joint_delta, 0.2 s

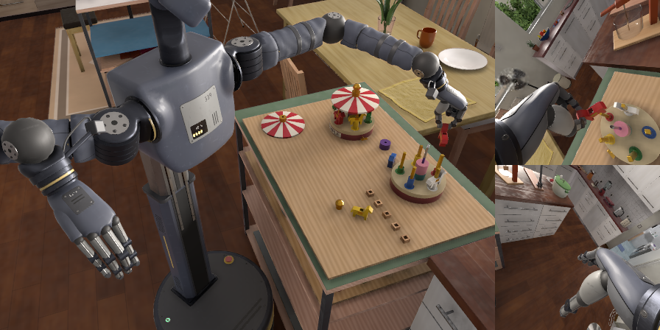R joints 67 124 -35 132 112 -71 20, 304 -408 1329, 0 0 -100, 100 0 0, 96, tips 15 -12 123, 21 106 124, 4 106 125, -13 107 122, -28 104 102. L joints 91 76 -98 79 67 -54 37, 573 588 1114, -3 6 -100, -90 -43 0, 6, tips 16 -31 124, 16 -58 126, 6 -45 63, -11 -43 56, -22 -42 51. Torso joints 846. Base. Camera 796 -569 1903, -51 54 -67, 76 65 -5

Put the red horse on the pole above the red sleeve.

L479475494482445476624494t502489497i501510496m500501501r500500500l500500500 B500500500
